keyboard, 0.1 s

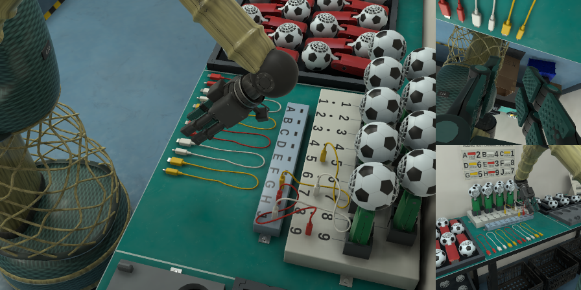R -79 730 748, -67 72 18, -27 -1 -96, 32. Camera 889, -4 73 69, 100 5 0

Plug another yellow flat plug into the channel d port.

> a9 f12 w9 i1 j4
